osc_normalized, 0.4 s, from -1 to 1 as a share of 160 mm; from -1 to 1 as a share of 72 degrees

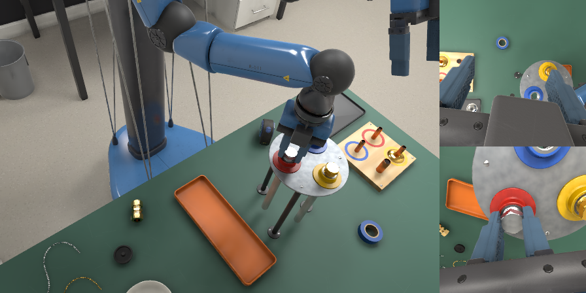R 560 -81 279, 0 0 -100, 90 44 -1, 27. L 637 104 490, 56 -12 -82, -20 -98 1, 94. Base. Camera 725 -541 859, -37 48 -79, 68 72 12

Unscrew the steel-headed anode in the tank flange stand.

[0.003, -0.002, -0.001, -0.003, -0.004, 0.048, 0.99, 0.000, 0.000, 0.000, 0.000, 0.000, 0.000, -1.00, 0.000, 0.000, 0.000]
